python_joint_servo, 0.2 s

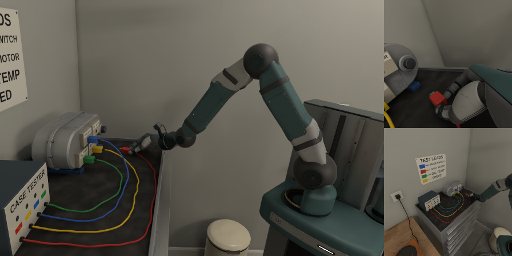R joints 72 30 119 -33 70, 290 -586 12, 73 -42 -54, -51 -86 -2, 7, tips 16 31 124, 16 63 125, 6 44 67. Torso joints 601. Base. Camera 785 216 448, -67 -66 -33, -72 69 9
arm.servo_j([1.256, 0.528, 2.073, -0.573, 1.221])
arm.gripper.move(0.007)
arm.move_thumb(0.016, 0.031, 0.124)
arm.move_index(0.016, 0.063, 0.125)
arm.move_middle(0.006, 0.044, 0.067)
torso.move(0.601)
base.move(0.000, 0.000, 0.000)

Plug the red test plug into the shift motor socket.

arm.servo_j([1.256, 0.532, 2.069, -0.573, 1.221])
arm.gripper.move(0.000)
arm.move_thumb(0.016, 0.035, 0.123)
arm.move_index(0.015, 0.061, 0.124)
